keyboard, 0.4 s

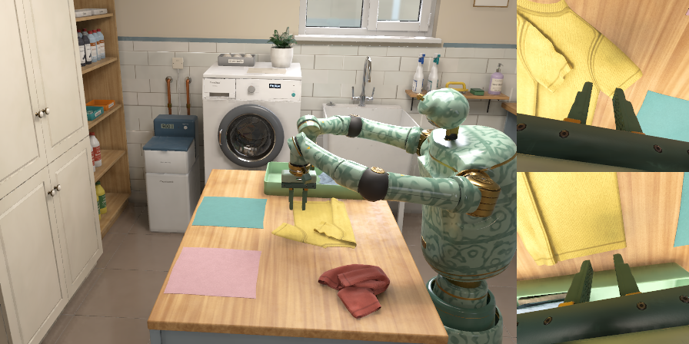R 187 680 1680, 0 100 0, -100 0 1, 30. L 139 676 1447, 0 100 1, -100 0 4, 30. Base. Camera 778, 0 36 93, 100 -1 0

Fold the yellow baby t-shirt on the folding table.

R> a3 f5 s1 z6 L> a6 f5 z6
